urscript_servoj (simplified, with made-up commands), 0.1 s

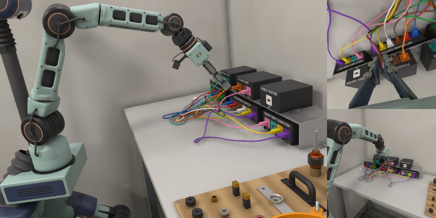R joints 18 20 33 89 -22 40 20, 671 76 158, 58 4 -82, -6 100 1, 11. Torso joints 145. Base. Camera 464 -976 444, -2 95 -32, 99 -3 -14
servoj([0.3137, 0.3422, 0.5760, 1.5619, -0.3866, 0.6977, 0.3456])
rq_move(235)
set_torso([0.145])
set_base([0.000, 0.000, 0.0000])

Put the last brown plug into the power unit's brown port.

servoj([0.3537, 0.3607, 0.6295, 1.5985, -0.3462, 0.6365, 0.2146])
rq_move(255)
